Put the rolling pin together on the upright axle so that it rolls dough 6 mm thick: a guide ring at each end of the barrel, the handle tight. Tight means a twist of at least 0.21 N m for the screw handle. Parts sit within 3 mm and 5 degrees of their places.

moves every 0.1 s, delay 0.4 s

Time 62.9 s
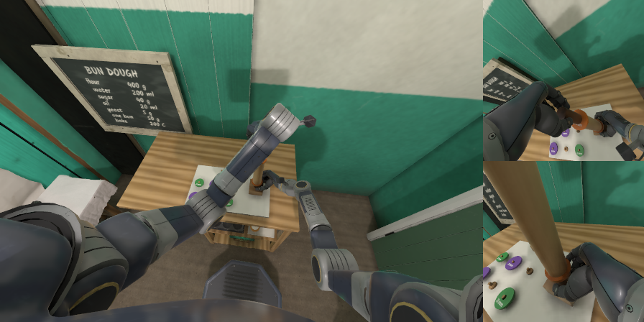C555 R514694355426567496494500600028t515517624i515576625m506543574r490540566l479539559e553631259 L513621355500600501523501403019t516472624i523441626m504437625r488446622l473444609e470618291 E508554

Rt500504500i500495500
Rt500504500i500495500
Rt500504500i500495500
Rt500504500i500495500
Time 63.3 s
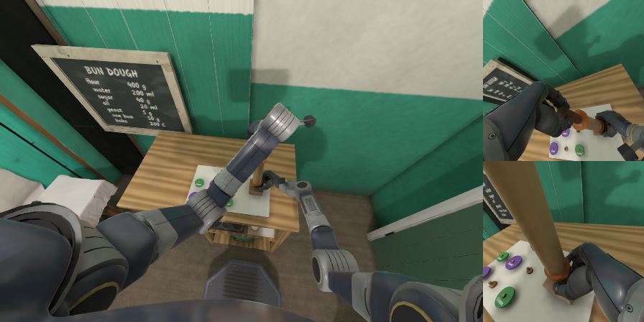C555 R514694354426567496494500600022t515521624i515572625m506543574r490540566l479539559e553632259 L513621355500600501523500403019t516472624i522440626m504437625r488446622l473444609e470618291 E508554

Rt500504500i499500500
Rt500504500i500501500
Rt500502500
Rt501513496i502484496m500500499r500501498l500500499
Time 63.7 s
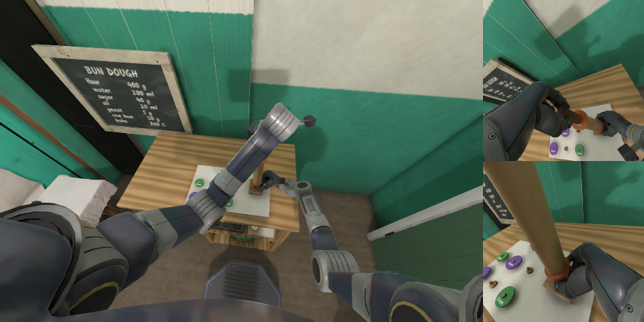C555 R514694354426567496494500600015t515525624i515568626m506543574r490540566l479539559e553632259 L513621355500600501523500403019t516472624i522440626m504437625r488446622l473444609e470618291 E508554

Rt502527490i504470489m500500497r500500497l500500497
Rt504537483i507461482r500500497
Rt504536483m500500497r500500497
R500499499t504536483m500500497r500500497l501501498
Rm500500497r500500497l501501498 L500500498500505500500
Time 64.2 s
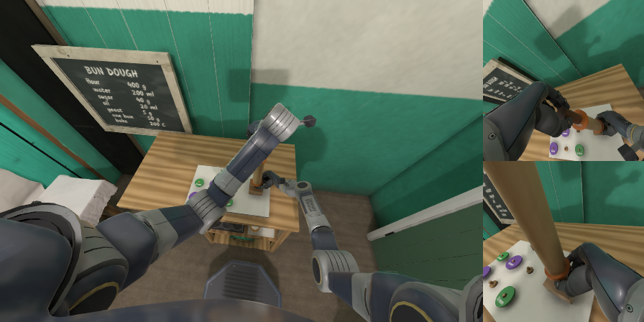C555 R514694354426567496494500600011t516529624i515567625m506543574r490540565l479539559e553632259 L513621355500600500523500403019t516472624i522440626m504437625r488446622l473444609e469618291 E508554

Rm500500497r500500497l500501498 L500501498500517500500
L499501498500531500500
Ri507462482m500500497r500501497l500500498 L499501497500543500500
L499501497500551500500t501476492
Rm500500497r500501498l500501498 L498501497500553500500
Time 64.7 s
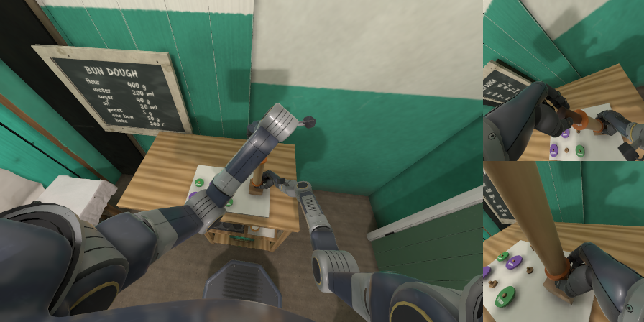C555 R514694354426567496494500600010t515530624i515566625m506544569r490540561l479540555e553632259 L513621355500600500516500401019t517472624i522440626m504438625r488446622l473444609e469618291 E508554

L498501497500554499500
Ri507462481m500501498r500501499l500501499 L498501498499554499500
L498501498499554500500
L498501498500554499500
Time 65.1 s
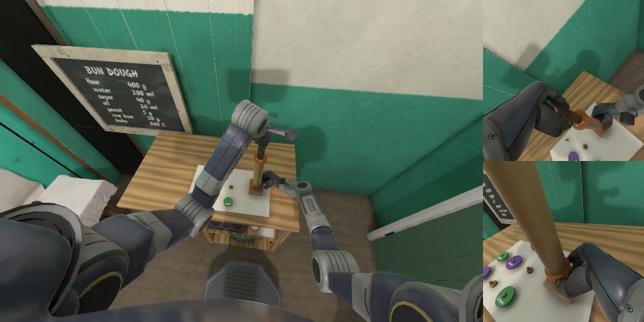C555 R514694354426567496494500600009t515531624i516566626m506544566r490541558l479541553e554632259 L514621354500600500452500412019t517473624i522441626m504438625r488446622l473444609e461622290 E508554

Rm500501499r499501499l500500499 L498501498500554499500t500476492m501508497
L497501498500553500500
L497501499500550500500
L498500499499542499500
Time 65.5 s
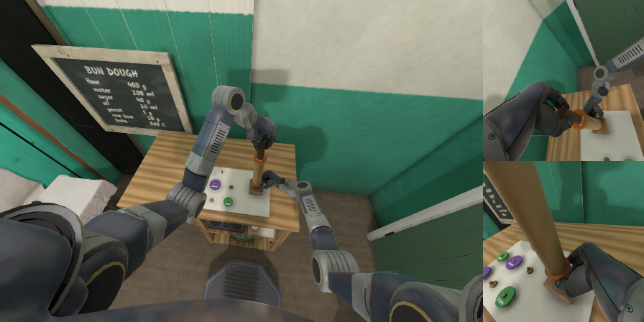C555 R514693354426567496494500600010t515530624i515566625m506545563r490542557l478542552e554632259 L513621353500600500403500475018t517473624i521441626m504438625r488446622l473444609e456618297 E508554

L499500499499530500500t500485496i499512496m500505498
L499501499500515500500t500497500i500502500m500501500
Lt500501500i500499500m500499500r500499500l500499500
Lt500502500i500497500m500497500r500497500l500497500
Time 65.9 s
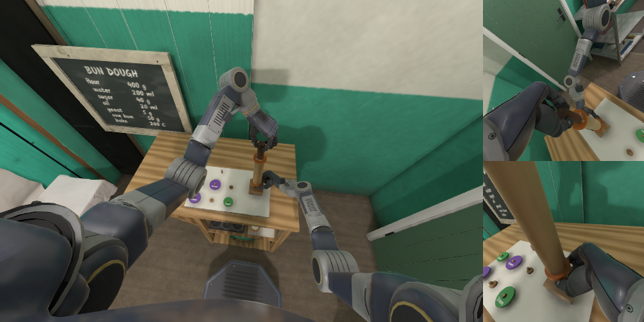C555 R514693354426567496494500600010t515530624i515566625m506545563r490542556l478542551e554632258 L512621353500600500413500549019t516473624i521441626m505438625r488446622l473444609e457605309 E508554

L499500498500495500500t500503499i500496499m500496499r500495500l500495500
L500499498500483500500t500505500i500491500m500494500r500491500l499491500
L501499499500470500500i500489500m500494500r500490500l500486500
L501499499500458500500t499501500i499492500r500491500l499488500
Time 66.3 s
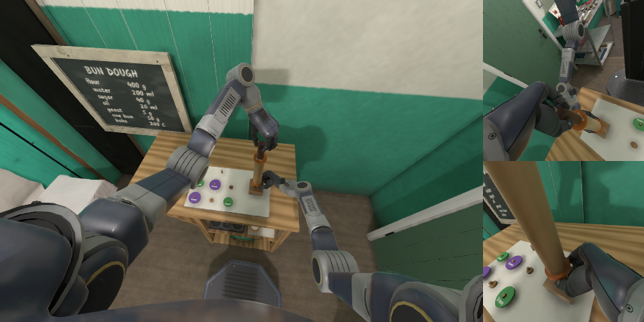C555 R514693354426567496494500600010t515530624i515566625m506545563r490542556l478542551e553632258 L512622353500600499424501565022t516475625i522440626m505436626r488446622l473444609e459598313 E508554

L501499498500451500500r500491500l501492500
L501499499500448500500
L502500500500448500500
L502500500500448500500
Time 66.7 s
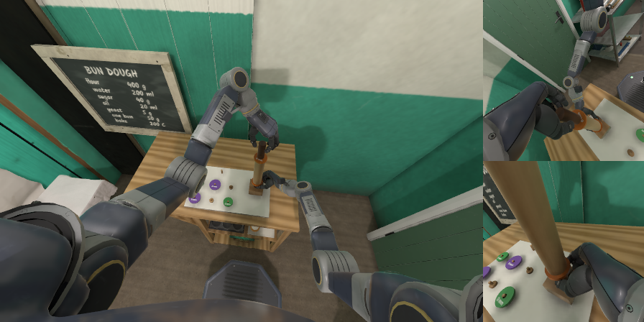C555 R514693354426567496494500600010t515530624i515566625m506545563r490542556l478542551e553632258 L512622353500600499407500537035t516479625i522430626m504430625r488435622l472432609e457604309 E508554

L501499500500448500500
L501499500500449501500
L501500500500449501500
L501500500500448501500
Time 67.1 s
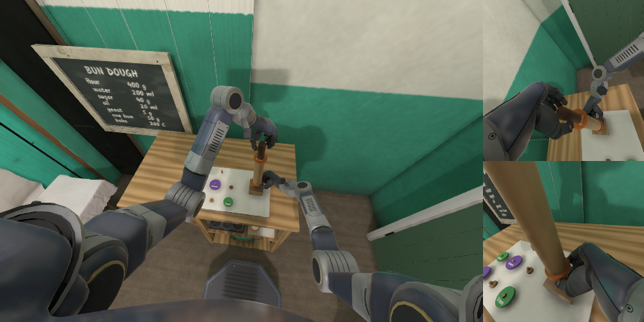C555 R514693354426567496494500600010t515530624i515566625m506545563r490542556l478542551e554632258 L513622353501600500408500460035t515478624i521428626m504429625r488428622l473426609e455617297 E508554

L501500501500448501500
L500499501500448501500
L499500500500448501500
L499500500500448501500
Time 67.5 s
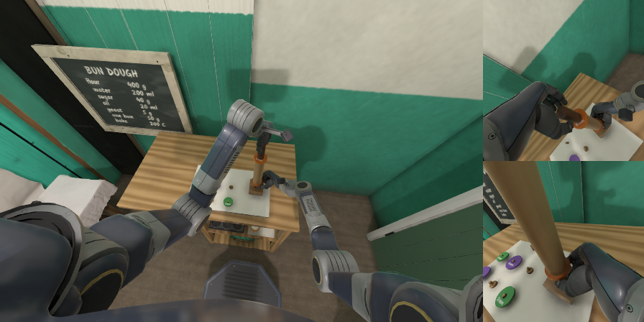C555 R514693354426567496494500600010t515530624i515566625m506545563r490542556l478542551e554632258 L513622354501600500464500407035t515478624i521428626m504429625r488428622l473426609e459622290 E508554

L498499501500451501500t500495500i500506500m500505500r500505500l500505500e540476501
L498498500500460501500e546478487
L500499497500472501500t500495500i500506500m500505500r500505500l500505500e541481483
L500500496499486501500t500496500i500504500m500504500r500504500l500504500
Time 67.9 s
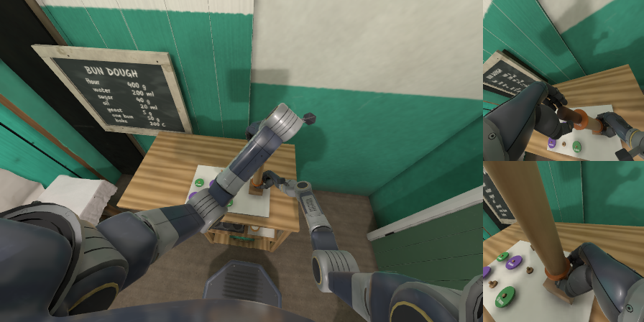C555 R514693354426567496494500600010t515530624i515566625m506545563r490542556l478542551e553632258 L513622355501600500541500409035t515478624i521428626m504429625r488428622l473426609e470617291 E508554

L499500498t500499500
Lt500495499i500504499m500501500r500506500l500506500
L499500499500500500500t501488497i500507498m500502499
L499500499t501484495i500508497
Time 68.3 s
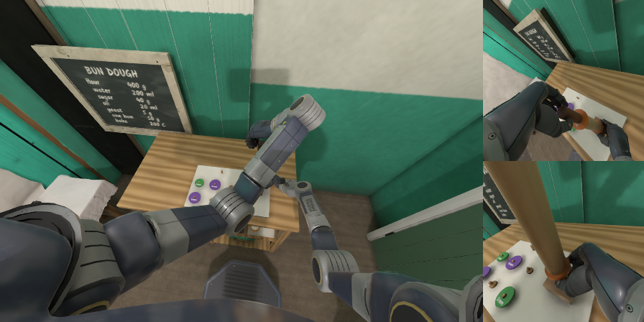C555 R514694354426567496494500600010t515530624i515566625m506545563r490542556l478542551e553632258 L513622355500600501582500443025t515474624i521434626m504434625r488433622l473432609e488608288 E508554

L500500499500504500500t501487496m500503498e502502495
L500499499500516500500t501486496i500509497m500505498r500502500l500502500e500509488
L500499498500529500500i499510497
L500499497500541500500t501484496i499511497
